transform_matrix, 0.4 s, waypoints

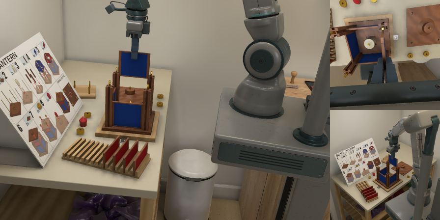R 474 -91 237, 0 0 -100, 14 -99 0, 4. Base. Camera 171 1045 619, 14 -89 -44, -98 -20 8
matrix: 0.990 0.141 0.001 0.474 0.141 -0.990 0.000 -0.091 0.001 0.000 -1.000 0.237; gripper: 0.004
base: 0.000 0.000 0.000

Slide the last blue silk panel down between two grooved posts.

matrix: 0.990 0.141 0.001 0.474 0.141 -0.990 0.000 -0.090 0.001 0.000 -1.000 0.169; gripper: 0.000
